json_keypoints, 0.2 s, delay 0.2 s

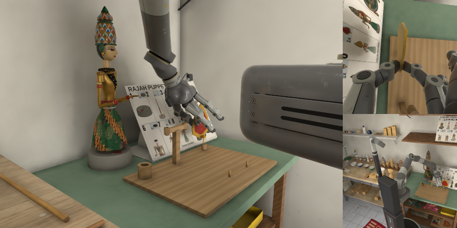R 709 -202 135, 4 -54 -84, -96 -25 11, 0, tips 0 -10 175, 30 102 173, 0 11 177, -30 97 175. Base. Camera -54 386 347, 83 -53 -19, -54 -84 0
{"arm": {"points": [703.8, -137.9, 236.2, 718.5, -199.8, 134.0, 699.2, -204.7, 136.2], "thumb": [0.0, -9.9, 174.8], "index": [30.3, 101.6, 173.2], "middle": [0.0, 10.8, 177.0], "ring": [-30.3, 96.6, 175.4]}, "base": [0.0, 0.0, 0.000]}

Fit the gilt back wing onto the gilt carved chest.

{"arm": {"points": [653.5, -108.9, 296.7, 673.1, -169.4, 194.5, 654.2, -175.7, 196.6], "thumb": [0.0, 8.7, 165.2], "index": [30.3, 95.8, 175.7], "middle": [0.0, -17.8, 161.3], "ring": [-30.3, 94.8, 176.2]}}
